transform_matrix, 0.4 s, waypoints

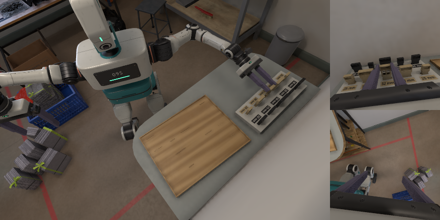R 330 -350 232, 0 0 -100, 0 -100 0, 128. L 337 709 90, 85 44 -28, 45 -89 -1, 39. Base. Camera 746 157 833, -50 2 -87, 23 97 -11
right matrix: 1.000 -0.001 -0.001 0.330 -0.001 -1.000 0.001 -0.350 -0.001 -0.001 -1.000 0.232; gripper: 0.128
left matrix: 0.256 0.454 0.854 0.337 0.120 -0.891 0.438 0.709 0.959 -0.010 -0.283 0.090; gripper: 0.039
base: 0.000 0.000 0.000

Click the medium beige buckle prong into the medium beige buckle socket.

right matrix: 1.000 0.000 -0.001 0.330 0.000 -1.000 0.001 -0.350 -0.001 -0.001 -1.000 0.232
left matrix: 0.255 0.454 0.854 0.337 0.120 -0.891 0.438 0.709 0.959 -0.010 -0.282 0.070; gripper: 0.000
